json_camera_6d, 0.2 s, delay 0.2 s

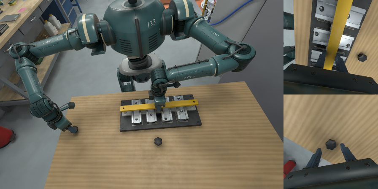R -377 171 705, 9 56 82, 79 47 -41, 61. L 86 53 689, 10 56 82, 5 82 -57, 30. Base. Camera 1601, -9 -56 -82
{"right": {"position": [-0.377, 0.171, 0.705], "rotation": [0.612, -0.686, 0.394, 0.785, 0.467, -0.406], "gripper": 0.061}, "left": {"position": [0.086, 0.053, 0.689], "rotation": [0.994, -0.095, -0.051, 0.050, 0.823, -0.565], "gripper": 0.030}, "base": [0.000, 0.000, 0.000]}

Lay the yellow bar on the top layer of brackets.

{"right": {"position": [-0.377, 0.171, 0.705], "rotation": [0.612, -0.685, 0.394, 0.785, 0.467, -0.407], "gripper": 0.061}, "left": {"position": [0.087, 0.060, 0.700], "rotation": [0.994, -0.095, -0.051, 0.049, 0.824, -0.565], "gripper": 0.018}, "base": [0.000, 0.000, 0.000]}
